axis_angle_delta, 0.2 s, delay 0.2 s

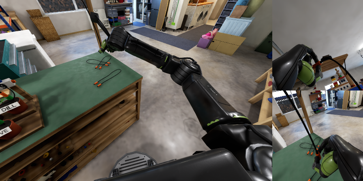R 649 70 262, 37 68 -63, 91 -41 9, 1, tips 18 34 105, 18 58 107, 7 44 70, -10 40 62, -21 40 56. L 662 150 729, 100 -1 -1, -1 0 -100, 1, tips 18 -35 106, 20 -57 107, 6 -45 62, -10 -43 56, -22 -42 51. Base. Camera 101 -16 491, 65 -14 -74, -21 -98 0

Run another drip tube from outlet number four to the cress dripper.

right position: 0.0 -0.3 0.3; rotation: -0.14 -0.65 -0.74 0.7; gripper: 0.0; thumb: 0.0 0.7 -0.3; index: 0.1 -0.7 -0.3; middle: 0.0 0.0 -0.4; ring: 0.0 0.0 -0.4; little: 0.0 0.0 -0.2
left position: -0.1 1.0 -4.1; rotation: 0.28 0.96 -0.06 0.6; gripper: 0.0; thumb: 0.3 -0.9 -0.3; index: 0.2 1.1 -0.8; middle: 0.0 0.0 0.0; ring: 0.0 0.0 0.0; little: 0.1 0.0 0.0
base: 0.0 0.0 0.0
